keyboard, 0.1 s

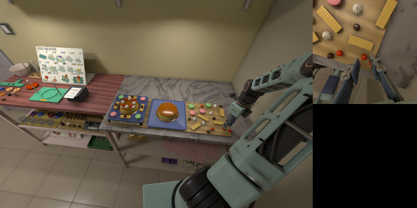R 431 628 429, 0 100 -1, 89 1 45, 30. Base. Camera 695, 0 72 69, 100 0 0

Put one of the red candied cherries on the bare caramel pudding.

> a1 f10 s1
